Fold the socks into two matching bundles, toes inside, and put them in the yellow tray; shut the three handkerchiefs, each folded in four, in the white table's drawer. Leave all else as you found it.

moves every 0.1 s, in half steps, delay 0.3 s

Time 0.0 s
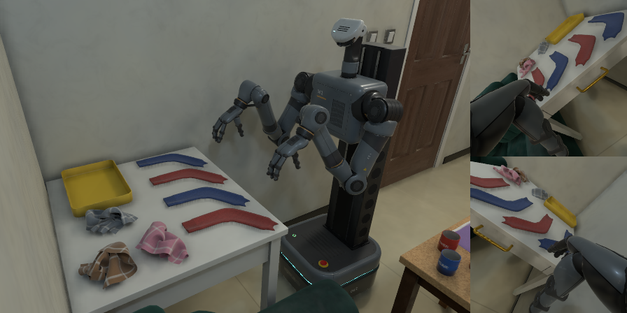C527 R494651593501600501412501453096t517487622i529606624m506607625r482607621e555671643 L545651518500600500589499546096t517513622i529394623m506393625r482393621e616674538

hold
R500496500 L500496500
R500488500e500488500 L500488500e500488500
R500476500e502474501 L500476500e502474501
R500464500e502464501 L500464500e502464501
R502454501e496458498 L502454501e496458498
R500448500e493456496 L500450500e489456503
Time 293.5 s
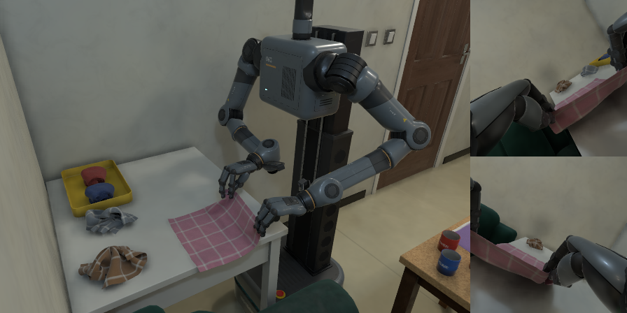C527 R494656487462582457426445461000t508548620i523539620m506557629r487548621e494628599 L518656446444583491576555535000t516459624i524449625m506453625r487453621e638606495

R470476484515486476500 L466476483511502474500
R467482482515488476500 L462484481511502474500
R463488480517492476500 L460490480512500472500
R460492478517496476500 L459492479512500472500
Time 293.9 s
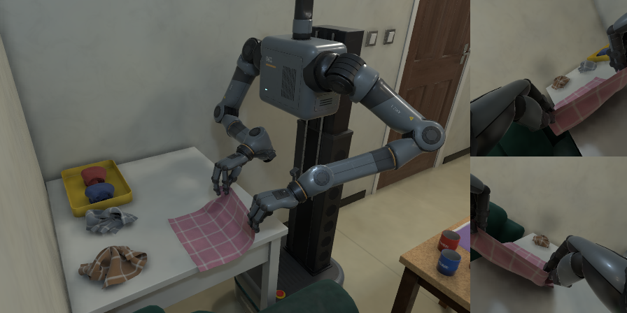C527 R489651484481591463422463449000t508548620i523539620m506557629r487548621e488625599 L512650444460592498584537539000t516459624i524449625m506453625r487453621e635596469

R455494474517498476500e472484462 L455494477512500472500
R452494475519500474500e471480456 L455494474512500472500
R452496475520500475500 L453494473512500472500t506463479
R456500475519500477500 L455498474512500472500
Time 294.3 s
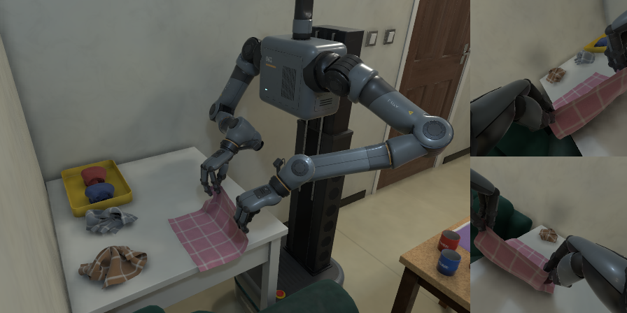C527 R481649480500597475420485442000t508548620i523539620m506557629r487548621e483623593 L504649440480598508590515541000t516459623i524449625m506453625r487453621e620585447

R457504478517500476500 L456504475513500471500
R458512476517500476500 L457512478513500471500
R456520475517500476500 L456518480512500472500
R455528477517500476500 L457526478512500472500
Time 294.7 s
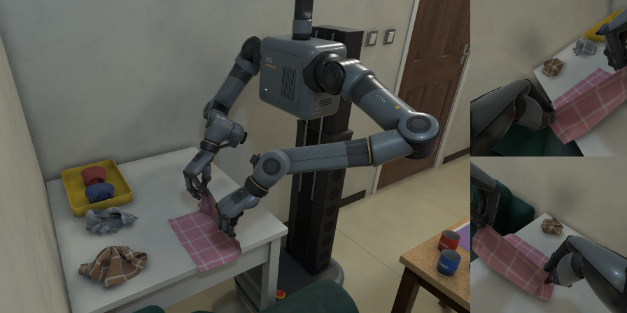C527 R472649474519598489419509441000t508549620i523539620m506557629r487548621e478618582 L495649434501599517591492541000t516458623i524449625m506452625r487453621e602582436

R460532478517500476500e477460450 L459530479512500472500
R463534480519500477500e472450450 L460532480512500472500
R462534481518500478500e484452443 L462534481512500472500
R465538481516500477500 L466538483511500474500
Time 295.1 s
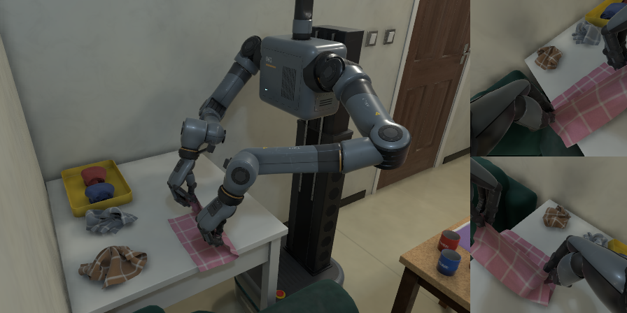C527 R464653470535594501423529444000t507549620i523539620m506557629r487548621e476614574 L487653430520595526587471540000t516458623i524449625m506452625r487453621e588587434

R468540483515500479500 L470540484510500476500
R478534486512500484500 L480534487507500481500
R485524491509500489500 L486524492506500487500
R492512498 L495512497
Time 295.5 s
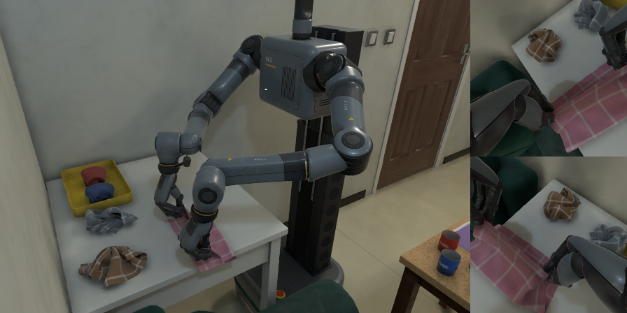C527 R456662466554583515432553450000t507549620i523539620m506557629r487548621e474601557 L479662426541584536577447535000t516458623i524449625m506452625r487453621e562592437

R497504501500502500500
hold
hold
hold
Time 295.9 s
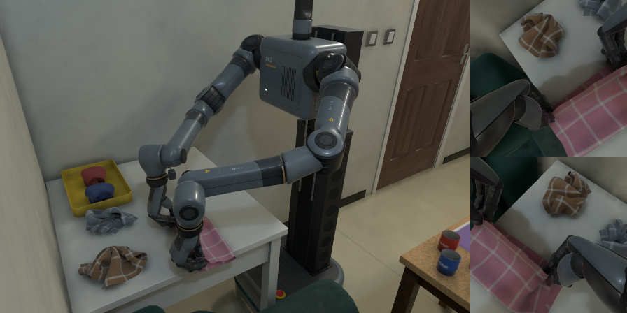C527 R454666464560578519436561453000t507549620i523539620m506557629r487548621e477596549 L476666424548578539573439533000t516457623i524449625m506452625r487453621e555592439

hold
Rt513524487i499492495m500481489r500502500 L500500500t506469483i498522489m500509494r500498500
Rt511506497i501506501m500493493r499508500 Lt503487494i500505498m500497498r499492500
Rt508485503i502523505m500506495r498517500 Lt501510500i501490499m500486499r498482500
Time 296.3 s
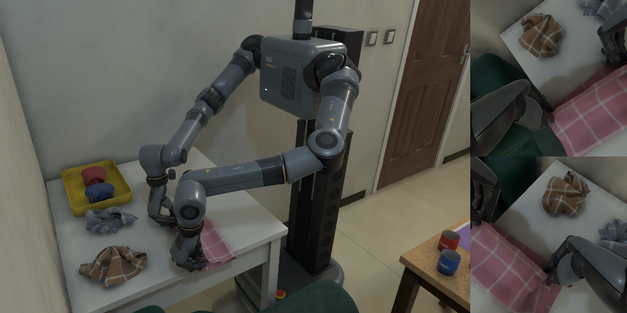C527 R454666465560578518436561453000t507549620i523539620m506557629r487548621e476596549 L476666425548579539573440533000t516457623i524449625m506452625r487453621e555592439

Rt509476504i502525505m500509496r499515500 Lt501517501i501486500m500484500r499485500
Rt508473505i502525504m500509497r499509499 Lt501521501i502482500m500485499r499491499
Rt508477503i502522501m500507499r499507500 Lt500514501i501488500m500489500r499493500
Rt502493501i501509500m500503500 Lt500505500i500496499m500495500
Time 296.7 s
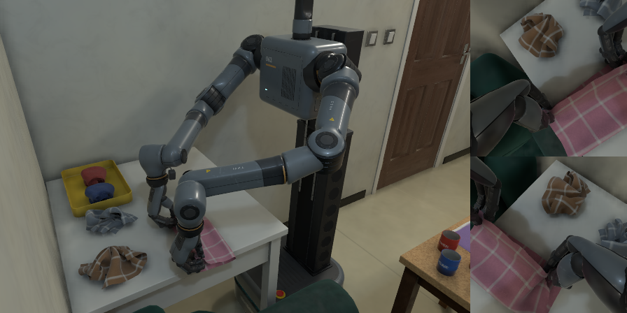C527 R454666465560578518436561453000t510547619i523545621m506562626r486558621e476596549 L476666424548579539573440533000t516459622i524444625m506444624r486441621e555592439

Rt500501500i500503500
Ri500497501m500499501 Lt500498500
Rm500499500 Li500501500
Lt500499500
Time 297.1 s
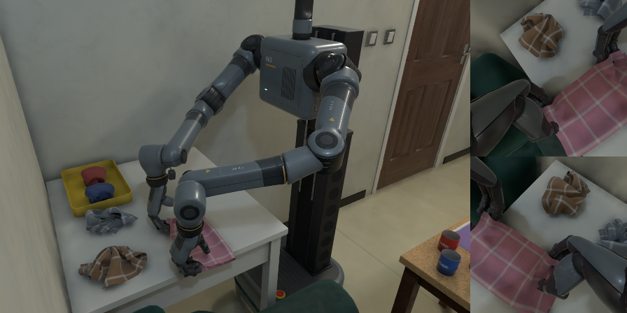C527 R454666465560578518436561453032t518522624i526571624m506569624r486567621e476596549 L476666424548579539573440533028t517476623i526431625m506431624r486432621e555592439

hold
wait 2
R494492499 L495494497
R487486499 L488486493
R478478501 L483476489
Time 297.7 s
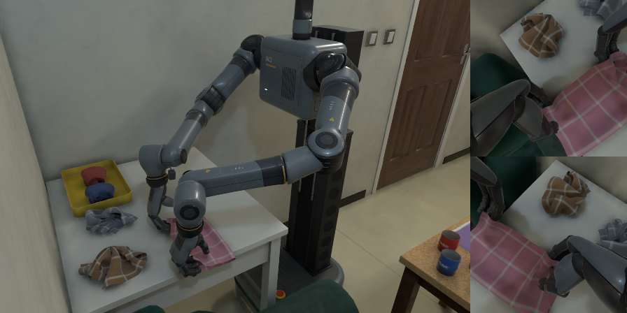C527 R454666465560578518436561453026t517525624i525568625m506568624r486568621e476596549 L476666424548579539573440533026t517474623i525432624m506431625r486432621e555592439

R475470503499498502500 L484470488
R480462509494492506500 L492462490496504507500
R489458514490488513500 L501460494493508515500
R494458522488486516500 L509458494491510518500
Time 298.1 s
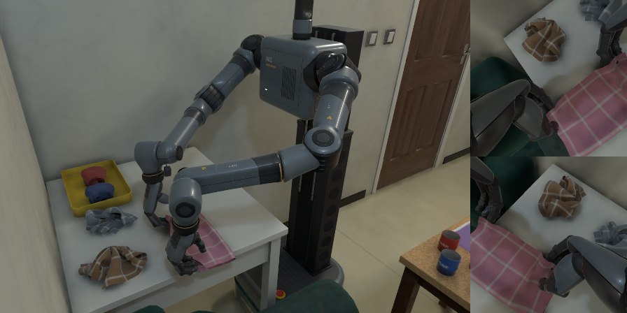C527 R449662465559578519436560453026t517525624i525568625m506568624r486568621e475594549 L473662422548579539573440533026t517474623i525432624m506431625r486432621e552590439

R496460521488484516500 L509458494491510518500e548482480
R494470517490486513500 L508468495493508515500
R495480511492490509500 L505478496496506510500
R499490506 L502490497499504506500
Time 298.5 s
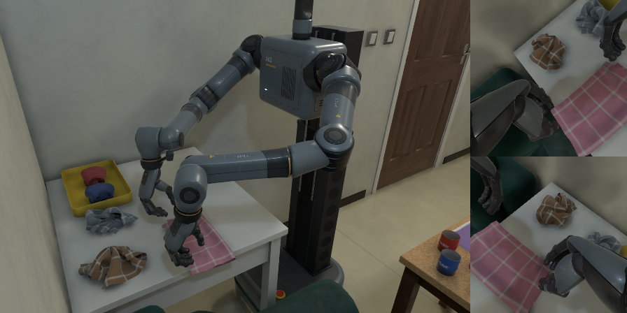C527 R447654468550585517435550443026t517525624i525568625m506568624r486568621e470598558 L474654421541586531581450531026t517474623i525432624m506431625r486432621e558589436

R499496502
hold
hold
R498498503499500502500t500497500i500503500m500503500r500503500 L503500499498504503500t500503500i500497500m500497500r500497500
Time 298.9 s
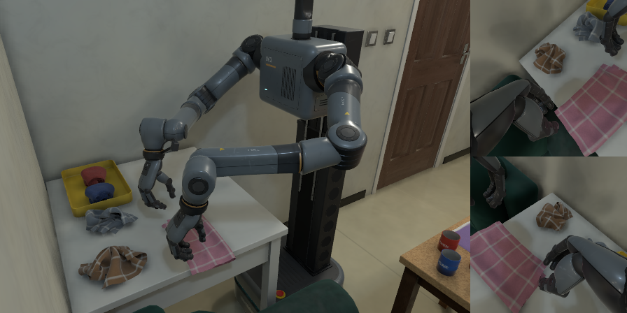C527 R446650470544588516436543437026t517525624i525568625m506568624r486568621e467600565 L474650420536589527585457529026t517474623i525432624m506431625r486432621e565586434

R494496506498500503500t500492500i501508500m500508500r499508500 L508500498495508509500t500509500i501491500m500491500r499491500
R491494511498502503500 L517500496491514515500t500513500i501487500m500488500r499488500
R487494513497502505500 L520500494486518519500
R486494515496502507500 L522502495485518521500
